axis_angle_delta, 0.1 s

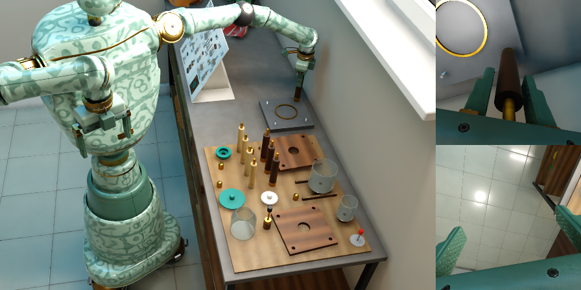R 430 -180 489, 1 0 -100, 0 100 0, 110. L 217 782 131, 0 0 -100, -53 85 0, 34. Base. Camera 1249 -489 1314, -55 45 -70, 61 79 3

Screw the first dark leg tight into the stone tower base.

right position: 0.0 0.0 0.0
left position: 0.0 -0.1 0.0; rotation: 0.01 -0.01 1.00 29.0
base: 0.0 0.0 0.0
